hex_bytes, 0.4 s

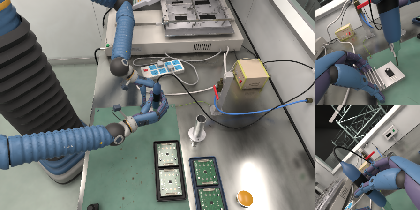R -7 698 578, 28 0 96, 96 0 -28, 28, tips 15 20 146, 23 63 143, 6 63 143, -10 63 139. L -37 853 658, 16 93 -32, -97 8 -24, 63, tips 15 1 144, 22 -77 142, 6 -77 142, -10 -72 138. Camera 877, 0 80 60, 100 0 0

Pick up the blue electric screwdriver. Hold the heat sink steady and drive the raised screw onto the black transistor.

7E77FC7FE800800800E2F80080080080080080080080080080080080080080080080080080097D7F67EC80A800800800800800800800800800
